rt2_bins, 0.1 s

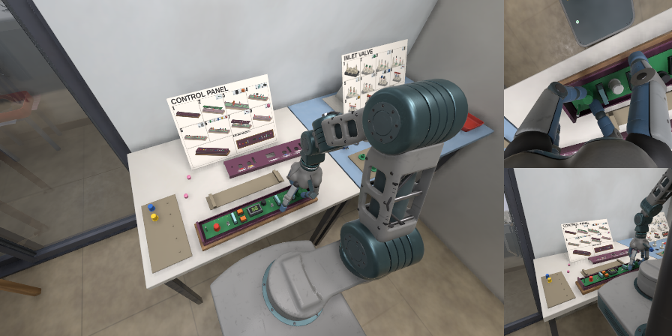R 335 -195 61, 0 0 -100, 92 38 0, 13, tips 0 -16 157, 98 0 156, 0 16 157, -97 0 156. Base. Head -23 52. Camera 9 134 758, 56 -24 -79, -39 -92 0

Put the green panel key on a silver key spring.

0 128 128 128 128 128 128 255 128 125 129 128 128 128 128 132 130 128 128 128 128 128 128 128 128
